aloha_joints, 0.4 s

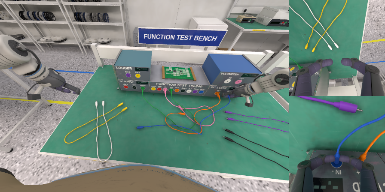R joints 97 50 -121 64 -42 7 19, 554 -491 895, 43 1 -90, -2 100 0, 7, tips 0 -12 129, 0 12 130. L joints 142 62 -129 127 -73 9 56, 367 372 1043, 29 -3 -96, 10 99 0, 19, tips 0 18 130, 0 -17 130. Torso joints 519. Base. Camera 96 8 1384, 64 6 -77, 10 -99 0
[2.485, 1.082, -2.246, 2.224, -1.276, 0.150, 0.974, 0.15, 0.000, 0.018, 0.130, 0.000, -0.017, 0.130, 1.684, 0.879, -2.114, 1.114, -0.732, 0.128, 0.337, 0.05, 0.000, -0.012, 0.129, 0.000, 0.012, 0.130, 0.519, 0.000, 0.000, 0.000]

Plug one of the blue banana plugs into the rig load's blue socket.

[2.488, 1.085, -2.245, 2.229, -1.278, 0.150, 0.976, 0.15, 0.000, 0.018, 0.130, 0.000, -0.017, 0.131, 1.705, 0.894, -2.112, 1.138, -0.749, 0.119, 0.337, 0.14, 0.000, -0.018, 0.129, 0.000, 0.016, 0.130, 0.519, 0.000, 0.000, -0.001]
